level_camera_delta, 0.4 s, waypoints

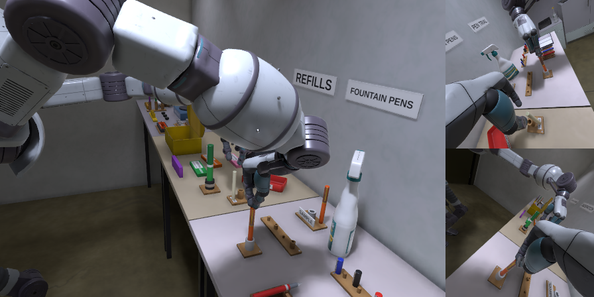R 94 401 659, -4 99 10, -45 -11 89, 0, tips 19 54 152, 25 65 154, 9 56 79. L 54 389 920, 1 100 0, -74 0 68, 14, tips 21 -34 153, 23 -82 155, 9 -54 93. Camera 559, 1 36 93, 100 -3 0

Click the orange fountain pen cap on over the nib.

R514469494500500500511t502482501i498515500m500498514 L501501500500500500500t500500500i500500500m500500500
